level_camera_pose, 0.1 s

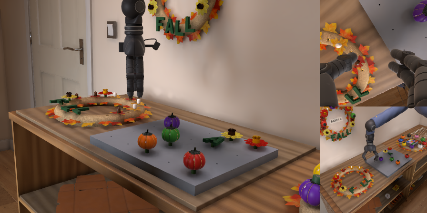R -79 220 1140, 2 100 1, 9 1 -100, 69, tips 0 -46 177, 15 45 178, -15 44 178. Camera 372, 1 24 97, 100 -3 0
R480555535502600501509501400069t500500500i500500500m500500500

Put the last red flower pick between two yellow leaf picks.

R495556525503600501482501402069i500500501
